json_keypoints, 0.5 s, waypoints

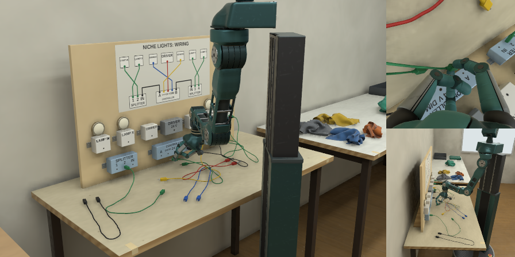R 296 -366 55, 65 -2 -76, 76 -1 65, 21, tips 0 30 106, 12 7 150, -11 7 149. Base. Camera 151 1479 735, 4 -96 -28, -100 -4 -1
{"arm": {"points": [218.0, -362.7, 145.8, 280.8, -365.3, 41.5, 312.0, -365.7, 68.5], "thumb": [0.0, 29.8, 106.0], "index": [12.0, 6.9, 149.7], "middle": [-11.5, 6.6, 149.2]}, "base": [0.0, 0.0, 0.000]}

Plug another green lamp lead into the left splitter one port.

{"arm": {"points": [326.3, -223.7, 191.7, 395.1, -248.4, 95.6, 414.1, -253.5, 114.4], "thumb": [0.0, 29.4, 106.4], "index": [-5.8, -3.9, 137.2], "middle": [6.0, -4.1, 136.8]}, "base": [0.2, 0.0, 0.001]}
